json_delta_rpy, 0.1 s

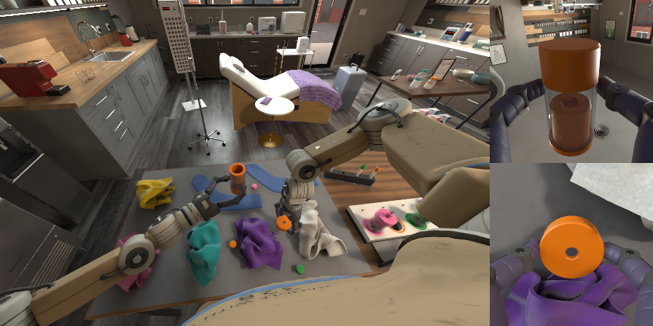R 287 -276 889, 0 0 -100, -100 -8 0, 52, tips 0 -34 146, 0 34 146. L 400 -127 1081, 35 -94 -1, 94 35 -1, 43, tips 0 29 146, 0 -30 146. Base. Head -22 46. Camera 91 -32 1508, 64 -26 -72, -38 -93 0

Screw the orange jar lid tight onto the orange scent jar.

{"right": {"position": {"x": -0.3, "y": -0.1, "z": 28.2}, "grip": 0.29}, "left": {"grip": 0.22}}
